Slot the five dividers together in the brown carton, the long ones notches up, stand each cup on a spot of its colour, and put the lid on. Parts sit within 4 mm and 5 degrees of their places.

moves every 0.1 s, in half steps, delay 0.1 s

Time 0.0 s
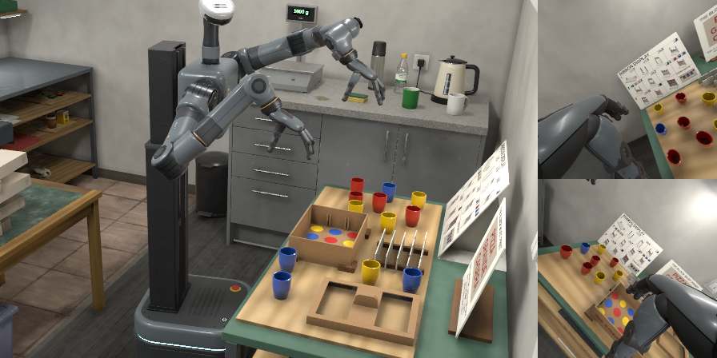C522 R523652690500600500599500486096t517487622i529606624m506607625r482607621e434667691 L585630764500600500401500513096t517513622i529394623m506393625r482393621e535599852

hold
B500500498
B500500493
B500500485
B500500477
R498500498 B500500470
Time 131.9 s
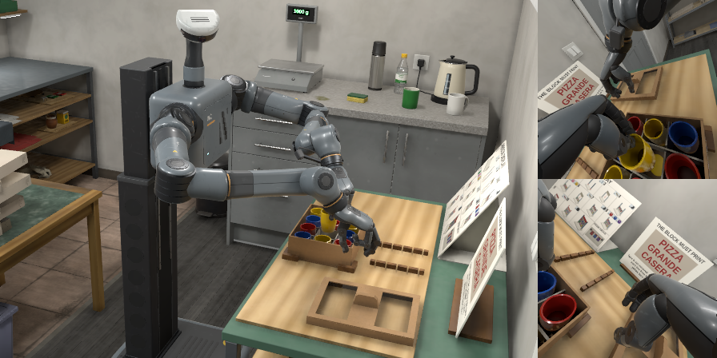C522 R567690609505600502598496481038t517519623i526574625m506574625r487541566e452642594 L554685652497600493455505589000t516460623i524448624m506448624r487458557e544648768

R502500474500538500500
R502500474500538500500
R502498474500538502500
R502498474498538502500
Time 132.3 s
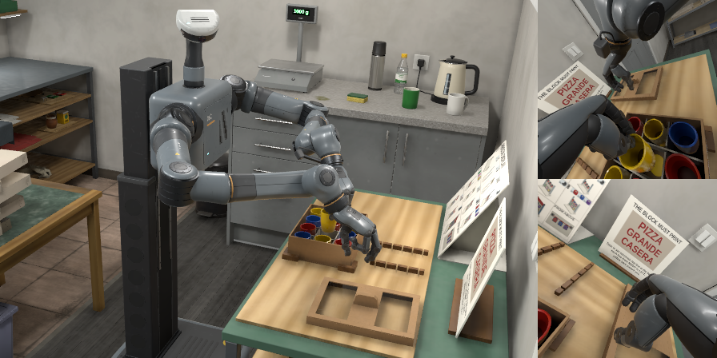C522 R567690604504600502589497454038t517519623i526574625m506574625r487541566e454644595 L554685652497600493455505589000t516460623i524448624m506448624r487458557e544648768

R502500472498538502500e518504504
R502500472500536502500e520502504
R502498472500536500500e522506506
R502498472500538500500e524510508
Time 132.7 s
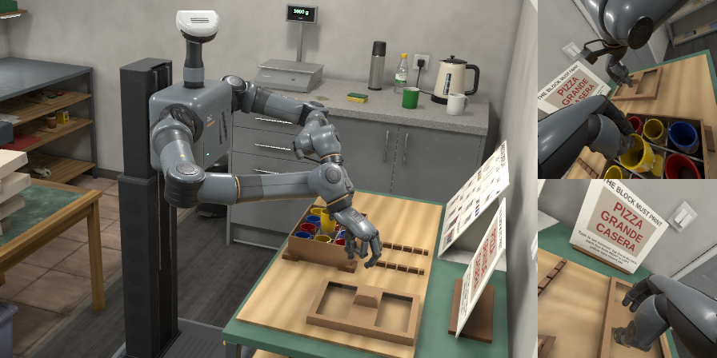C522 R568690597504600500573498431038t517519623i526574625m506574625r487541566e458646596 L554685652497600493455505589000t516460623i524448624m506448624r486458557e544648768

R502500474500538502500e524506508
R502500474500538502500
R504500474498538502500
R502500472498538502500
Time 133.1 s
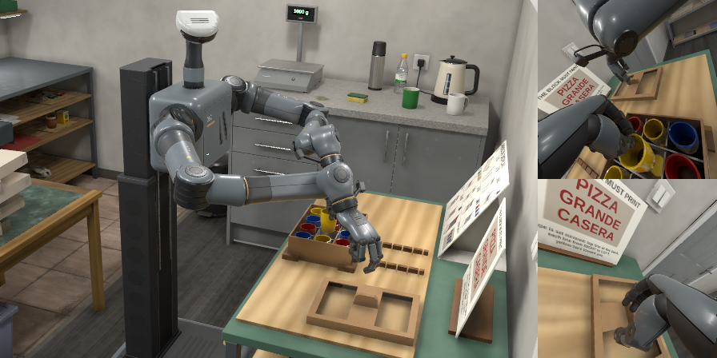C522 R568690591503600500550498413038t517519623i526574625m506574625r487541566e464647598 L554685652497600493455505589000t516460623i524448624m506448624r487458557e544648768

R502500472500536500500
R502500472500536500500
R502500472500538502500
R502502472500538502500
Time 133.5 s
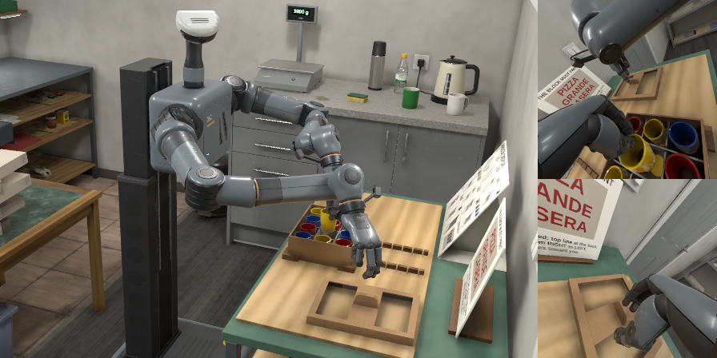C522 R569690585502600500524499403038t517519623i526574625m506574625r487541566e470649601 L554685652497600493455505589000t516460623i524448624m506448624r486458557e544648768

R504502474500538500500
R502504474500538500500
R502504474500538500500
R502508474500536502500
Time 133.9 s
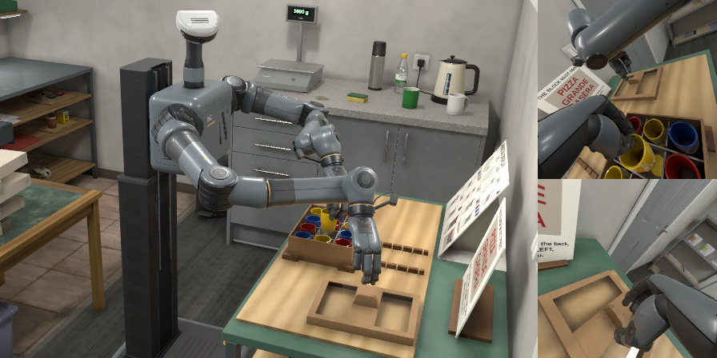C522 R569691579502600500495500400038t517519623i526574625m506574625r487541566e478650606 L554685652497600493455505589000t516460623i524448624m506448624r486458557e544648768

R502512478500534502500e536496524
R502516482500532500500
R500514488500524500500
R500514496500516500500
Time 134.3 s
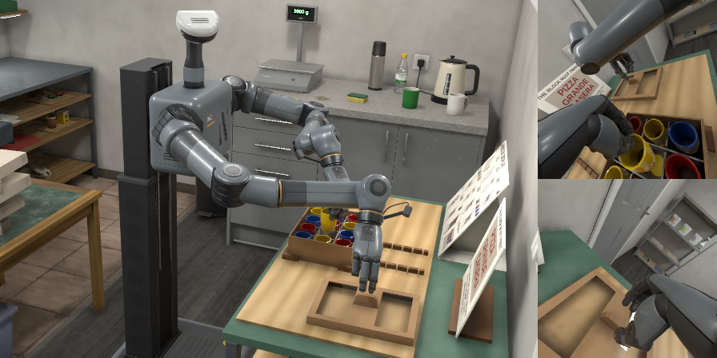C522 R570694576501600501473501404038t517519623i526574625m506574625r487541566e485650611 L554685652497600493455505589000t516460623i524448624m506448624r487458557e544648768

Lt505475488i499516493m500511494r500499499
R500502500
hold
hold
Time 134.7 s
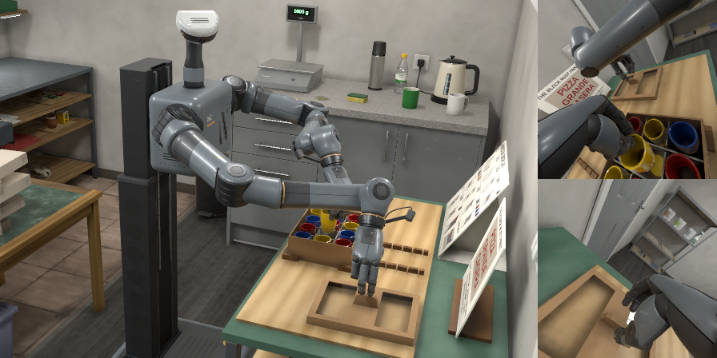C522 R570695575501600501470501405038t517519623i526574625m506574625r487541566e486650612 L554685652497600493455505589000t517460623i524448625m506448624r486457556e544648768

L498514502496506498500
L496530502492510498500
L496544502492508498500
L498548502494504498500
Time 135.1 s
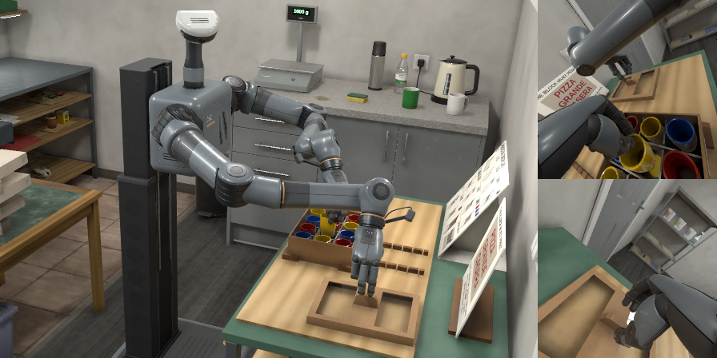C522 R570695575501600501470501405038t517519623i526574625m506574625r487541566e486650612 L554691652498599489460509591000t517460623i524448625m506449624r486457556e543652770

L498544500e494518506
L500534500
L500524500
L500516500
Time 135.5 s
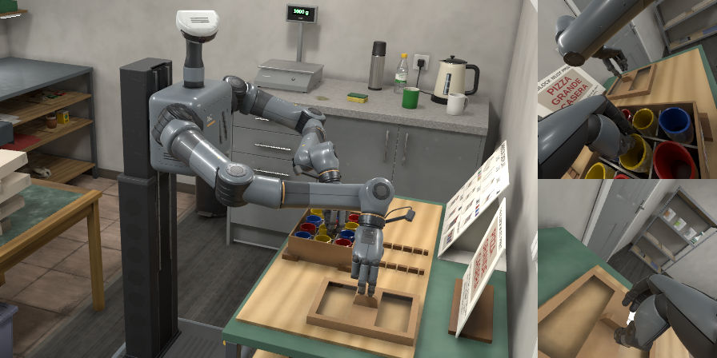C522 R570696575501600501470501405038t517519623i526574625m506574625r487541566e486650612 L554699652498599488460510591000t517460623i524448625m506449624r486457556e542656771

hold
hold
hold
R498508500t500506500i500495500m500494500 L500502502t503487495i499508497m500506497
R498516500 Lt500501500i500501500m500501500
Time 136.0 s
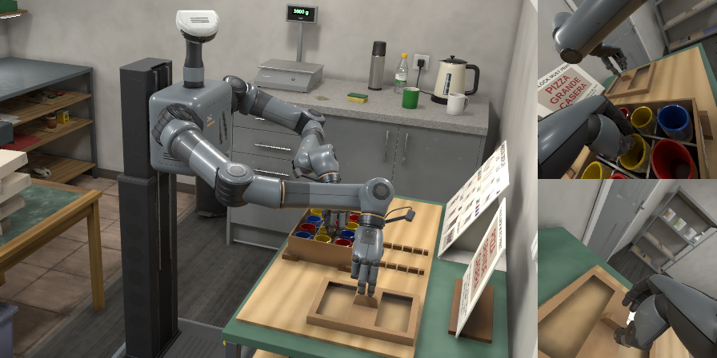C522 R570696575501600501470501405038t517520623i526574625m506574625r487541566e486650612 L554700652498599488460510591000t517460623i524448625m506449624r486457556e542656771

R500528500i500495500 Li500499500m500499500
R500536500t500504500i500495500m500494500 Lt500501500i500498500m500498500
R500534500t500504500i500495500m500494500 L500502500t500501500i500497500m500497500
R500528500i500495500m500494500 L500500500t500502500i500497500m500497500
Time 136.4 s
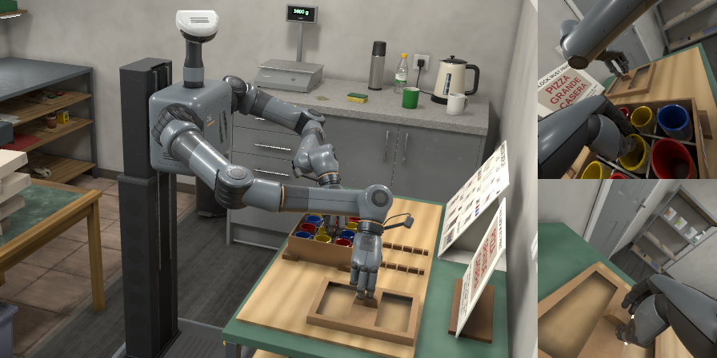C522 R569702575501600501470501405024t517526623i525567625m506566625r487541566e486653613 L554700652498599488460510591000t517463623i524447625m506447624r486457556e542656771

R500520500t500504500i500495500m500494500 L500494500t500508500i501487501m500490500r500502504
R500512500t500504500i500495500m500494500 L500484500t500511500i502484500m500487500r500501505
Rt500504500i499495500m500494500 L502470502t500508500i501488499r500501505
R500500502t500504500i499495500m500494500 L508460506i500496499r500501506
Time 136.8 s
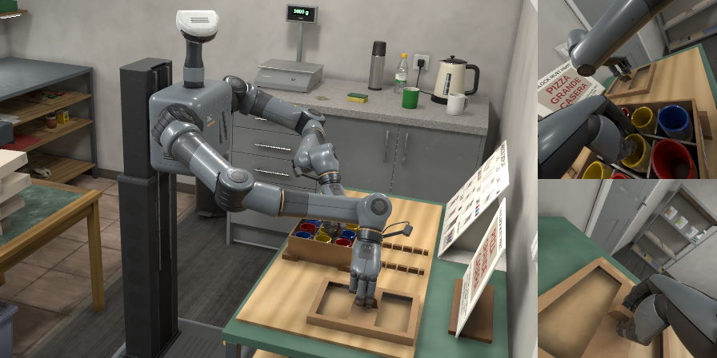C522 R569706575501600501470501405015t517530624i525562625m506560625r487541566e486654614 L554698652498599488460510591015t517469623i525436625m506438624r487458559e542656771

R500500502t500502500i499494500m500500499 L524460520
Rt500499500i499494500 L542468535r500501504
Ri499494500 L553480547
Rt501512497i500495498m500493498r500500499 L557490551
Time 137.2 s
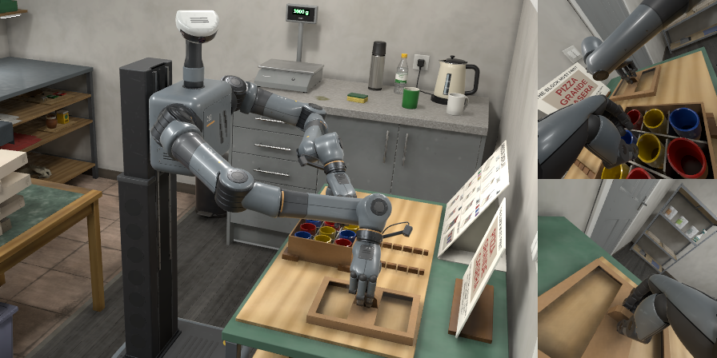C522 R569706575501600500470501405010t517530624i524557626m506558624r487541566e486654614 L560690657499599488460511591024t516473623i525432624m506433624r487459565e543650777

Rt502523492i499491495m500488495r500500497 L559494551r500500501
R500498500t504531487i499487493m500485493 L561494551
R500490500t504529488r500500497 L559496553e498480536
R500478500i499486494r500500497 L559496553e498478532
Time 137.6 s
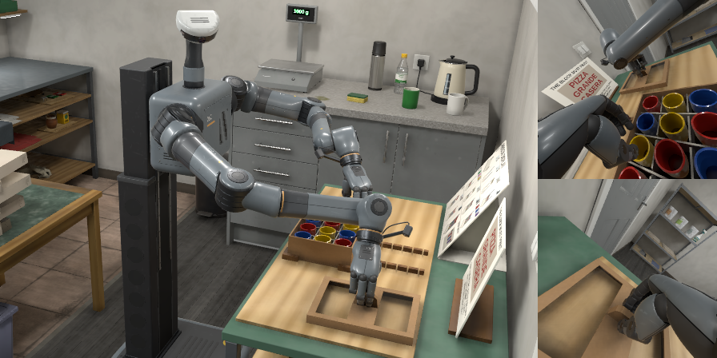C522 R569706575501600501470501405006t517533623i524556625m506556624r487541564e486654614 L572689667499599488460510591024t516473623i525432624m506433624r487459566e543648783

R500460500 L559494553
R498444500r500500497 L559492551
R500426500 L557494551
R500416502r500500497e500466490 L557496549
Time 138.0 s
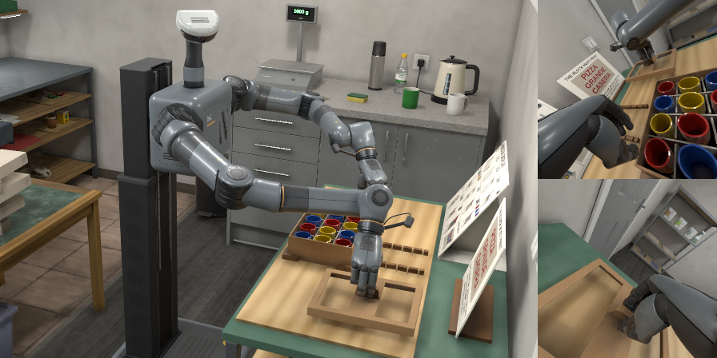C522 R569696575501600501470501405006t517533623i524556625m506556624r487541560e486650612 L586687680499599488460510591024t516473623i525432624m506433624r487459567e542644791

R498430508500490500500e488470482 L551496545
R496454516500476500500e478484476 L541496537
R496474520500468500500m500486493r500501498e468492474 L530496526
R496486522500466500500 L518498516
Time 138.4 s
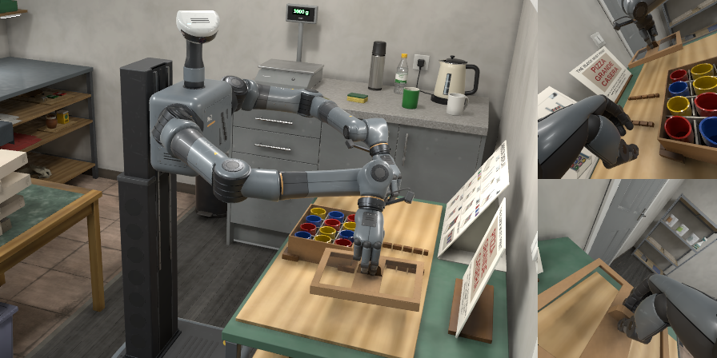C522 R569683578501600500481501402006t517533623i524556625m506556624r487541558e482646607 L597687689499599488460510591024t516473623i525432624m506433624r487459567e541643793

R494494524500464500500 L508500508
R496498526500464500500
R496498528500464500500
R494500528500464500500
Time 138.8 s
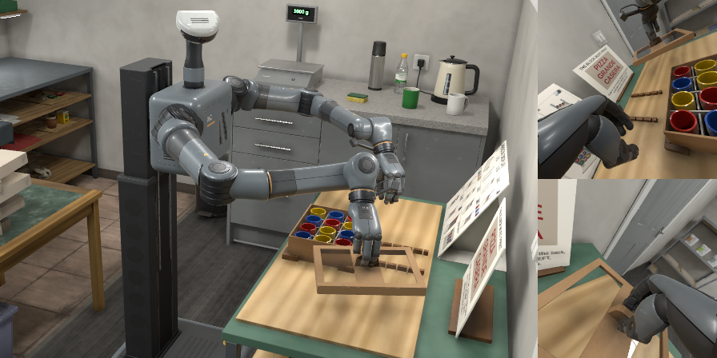C522 R568682583501600500508500400006t517533623i524556625m506556624r487542557e474646603 L598687690499599488460510591024t516473623i525432624m506433624r487459567e541643793

R494500526502464500500
R496498526502464500500
R496500526500464500500
R496500526500464500500
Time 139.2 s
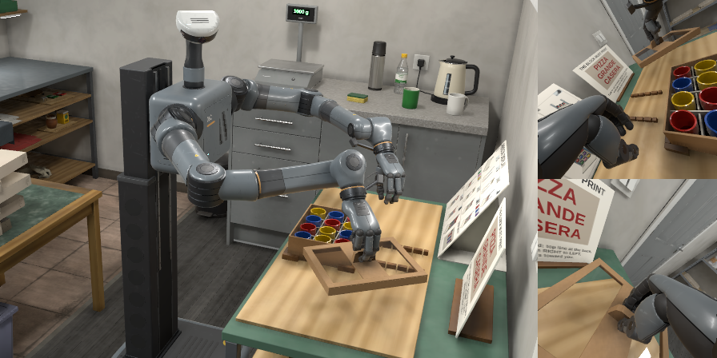C522 R567681589501600500535500406006t517533623i524556625m506556624r487542557e467646599 L598687690499599488460510591024t516473623i525432624m506433624r487459567e541643793

R496500524500468500500
R496498520500474500500e478486490
R496500514502482500500e482488492
R498498508502488500500
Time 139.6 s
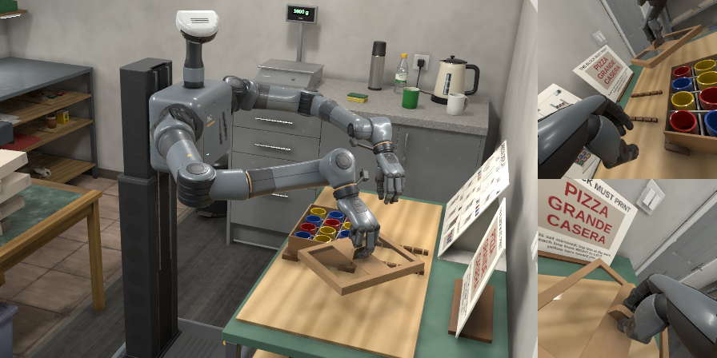C522 R567682593501600500553499415006t517533623i524556625m506555624r487542557e463645598 L598687690499599488460510591024t516473623i525432624m506433624r487459567e541643793

R500500504500494500500
R500498502500498500500
hold
hold
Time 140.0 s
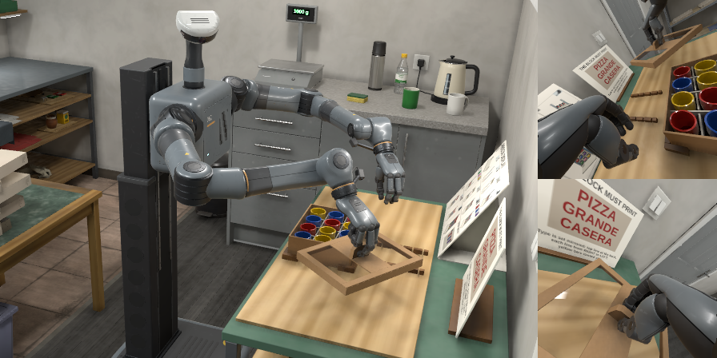C522 R566682594501600500558500419006t517533623i524556625m506555624r487542557e462644597 L598687690499599488460510591024t516473623i525432624m506433624r487459567e541643793

R498500510500498500500
R496500522500494500500
R493500540500490500500
R491498556498486500500
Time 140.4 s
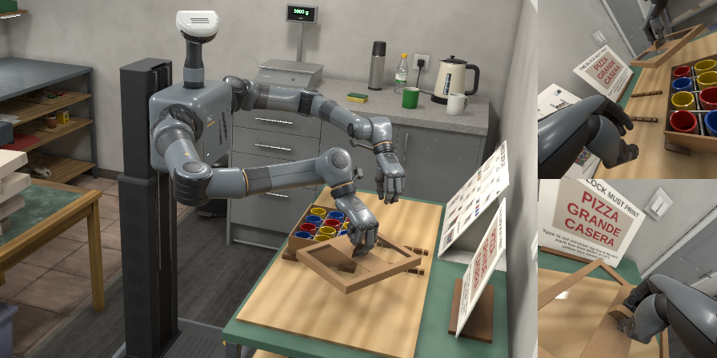C522 R566682598501600500560500420006t517533623i524556625m506555624r487542557e461644597 L598687690499599488460510591024t516473623i525432624m506433624r487459567e541643793

R487500574498480500500
R485500586500476500500t503527489m500485492r500501500
R483500592500474500500
R483498596500474500500
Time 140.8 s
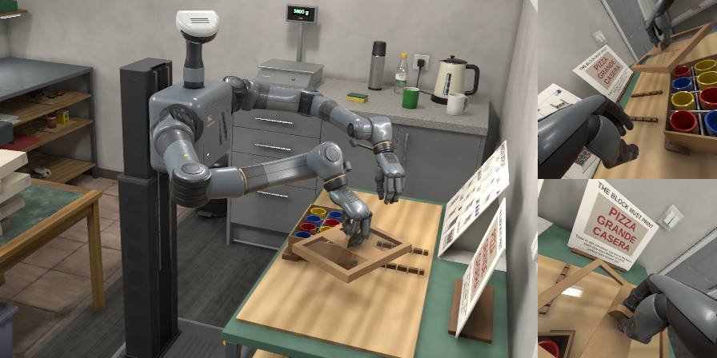C522 R563682614501600499572499430006t517533623i524556625m506555624r487542557e461646597 L598687690499599488460510591024t516473623i525432624m506433624r487459567e541643793

R483500596500474502500e510504504
R485500596498474502500e516506506
R485500596498474500500e522510510 L500500500
R483500596500476500500e526510512
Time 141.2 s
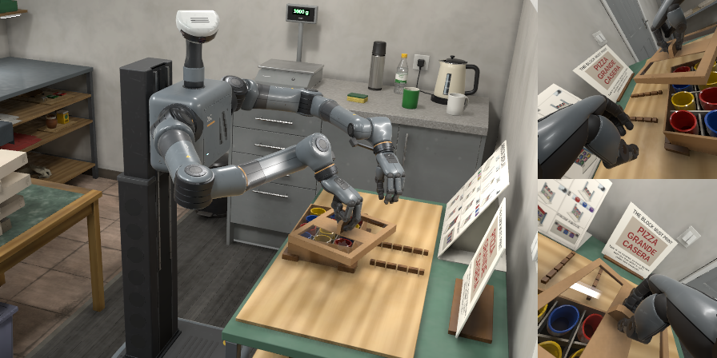C522 R560682635501600498584498446006t517533623i524556625m506555624r486543557e464648598 L598687690499599488460510591024t516473623i525432624m506433624r487459567e541643793

R483500594500476500500e526510512
R483500592500474500500e530512516
R487502584500476500500e530512516
R489506568500482500500
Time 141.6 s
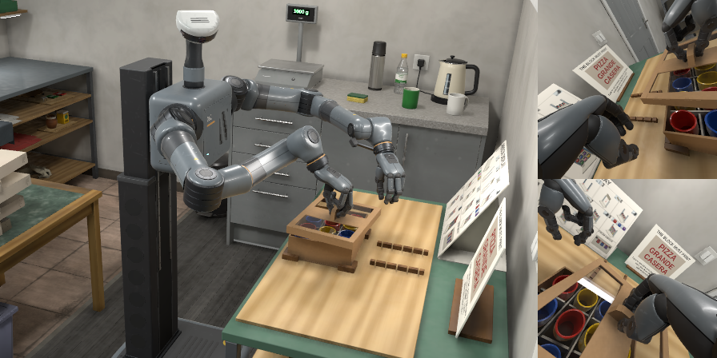C522 R557682655501600497593498462006t517533623i524556625m506555624r486543557e470650601 L598687690499599488460510591024t516473623i525432624m506433624r487459567e541643793

R493514540500488502500
R498520514500492500500
R498516500
hold
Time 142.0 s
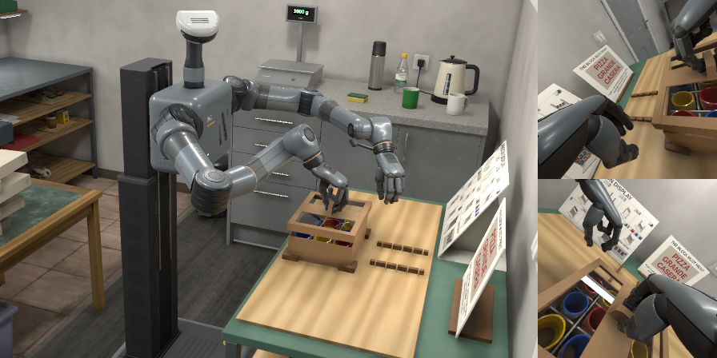C522 R556686662501600497595498470006t517533623i524556625m506555624r486543557e471652603 L598687690499599488460510591024t516473623i525432624m506433624r487459567e541643793

hold
hold
R500504502500500502500
R500508502
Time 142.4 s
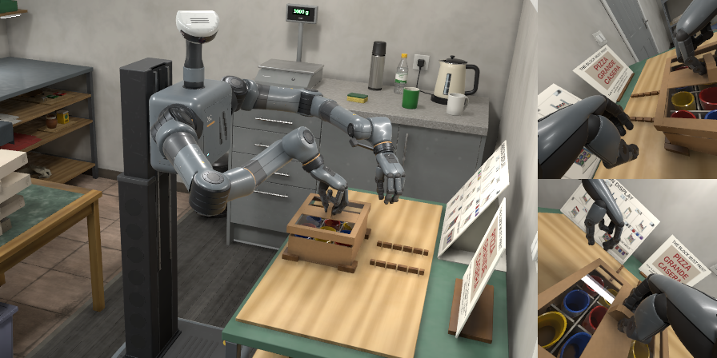C522 R556686662501600497595498470006t517533623i524556625m506555624r486543557e471652603 L598687690499599488460510591024t516473623i525432624m506433624r487459567e541643793

R500510500
R500512500
R500516500
R500518500
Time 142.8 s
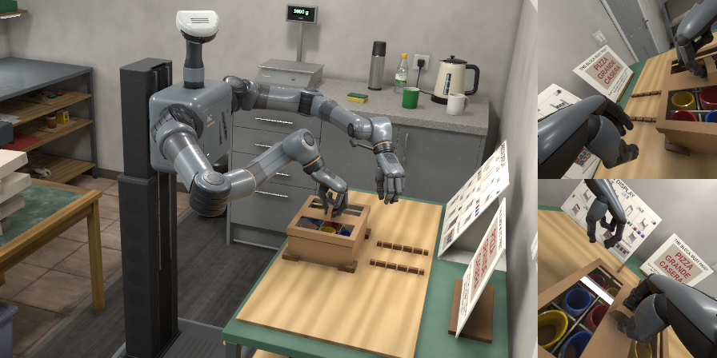C522 R556688662501600497595498470006t517533623i524556625m506555624r486543557e471653603 L598687690499599488460510591024t516473623i525432624m506433624r487459567e541643793

R500520500
R500520500
R500518500
R500514500
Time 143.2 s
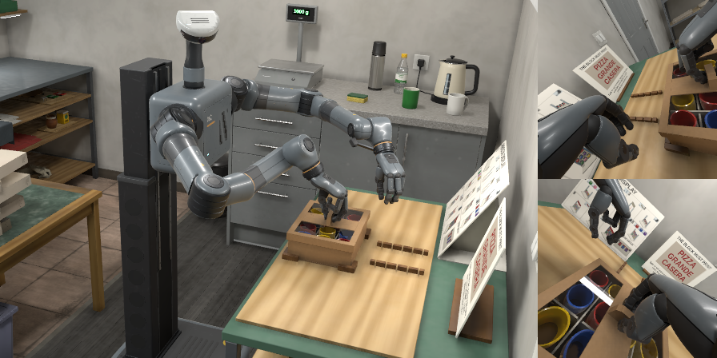C522 R556693662501600497596499470006t517533623i524556625m506555624r486543557e470655603 L598687690499599488460510591024t516473623i525432624m506433624r487459567e541643793

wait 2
R500504500
hold
Rt503520493i499490496m500488494
R500502500t501507498i500496499m500496498
Rt500499500i500501500m500501500
Rt500499500i500501500
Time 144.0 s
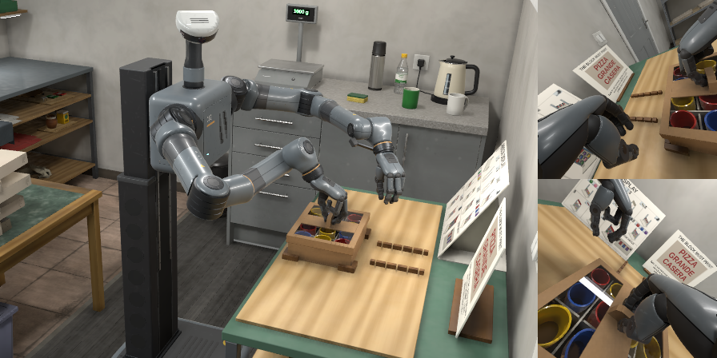C522 R556694662501600497595498470007t517532623i524556625m506556624r486543557e470656603 L598687690499599488460510591024t516473623i525432624m506433624r487459567e541643793

R498500500t500499500i500502500m500502500
Rt500498500i500502500m500502500
R500498500t500495500i501507500m500508500r500499502
R500486500t500489500i501512500m500513500r500499505
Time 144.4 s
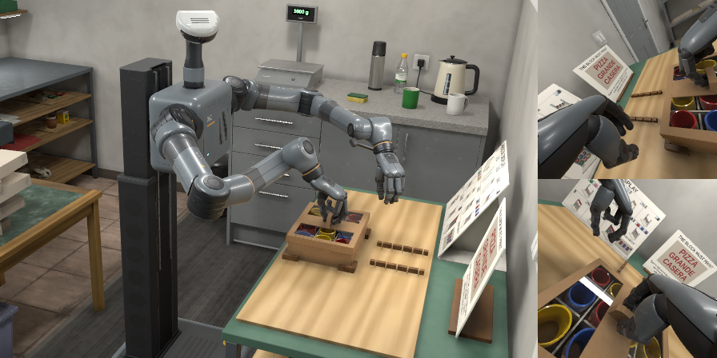C522 R556694662501600497595499470012t517530623i525559625m506558624r486543557e470656603 L598687690499599488460510591024t516473623i525432624m506433624r487459567e541643793

R500470498t500487500i501515500m500516500r500499505
R496446492t500492500r500499505
R488426482r500499505e492458484
R473420460r500499505
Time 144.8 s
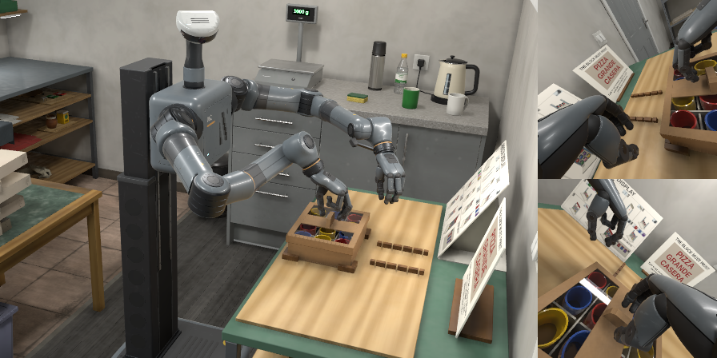C522 R555685661501600497596498470039t517518624i526574625m506574624r487541562e470650602 L598687690499599488460510591024t516473623i525432624m506433624r487459567e541643793

R461426439
R455436431
R457444433
R469458452
